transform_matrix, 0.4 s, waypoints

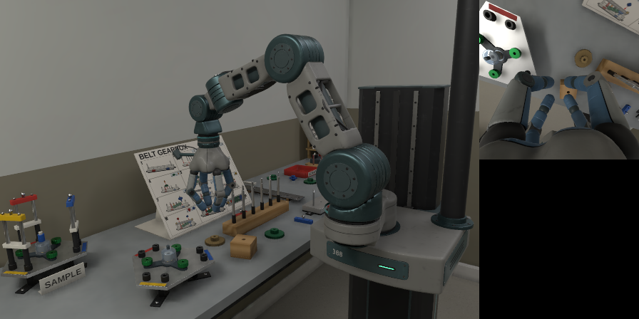R 221 -367 159, 0 0 -100, -92 39 0, 33, tips 0 -26 157, 26 0 157, 0 26 157, -26 0 158. Base. Camera 901 335 492, -74 -64 -22, -65 76 -4
matrix: -0.386 -0.922 0.000 0.221 -0.922 0.386 -0.002 -0.367 0.002 -0.001 -1.000 0.159; gripper: 0.033; thumb: 0.000 -0.026 0.157; index: 0.026 0.000 0.157; middle: 0.000 0.026 0.157; ring: -0.026 0.000 0.158
base: 0.000 0.000 0.000

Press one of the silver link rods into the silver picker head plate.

matrix: -0.557 -0.831 -0.002 0.068 -0.831 0.557 -0.003 -0.425 0.004 0.000 -1.000 0.186; thumb: 0.000 -0.026 0.158; index: 0.026 0.000 0.158; middle: 0.000 0.027 0.158
